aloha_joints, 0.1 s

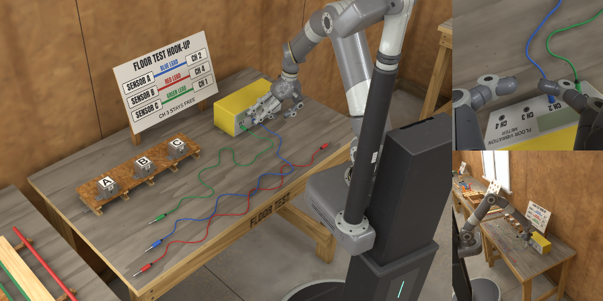R joints 1 32 -6 105 2 51 -116, 595 -24 92, 2 12 -99, 9 99 13, 27, tips 0 -26 158, 30 124 157, 0 24 160, -30 124 157. Torso joints 773. Base. Camera -785 908 1278, 69 -35 -63, -45 -89 0
[0.020, 0.555, -0.111, 1.841, 0.034, 0.891, -2.027, 0.18, 0.000, -0.026, 0.158, 0.030, 0.124, 0.157, 0.000, 0.024, 0.160, -0.030, 0.124, 0.157, 0.773, 0.000, 0.000, 0.000]

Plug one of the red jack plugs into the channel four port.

[-0.021, 0.485, -0.198, 1.950, 0.075, 0.835, -1.823, 0.18, 0.000, -0.026, 0.158, 0.030, 0.124, 0.158, 0.000, 0.024, 0.160, -0.030, 0.124, 0.157, 0.773, 0.000, 0.000, 0.000]
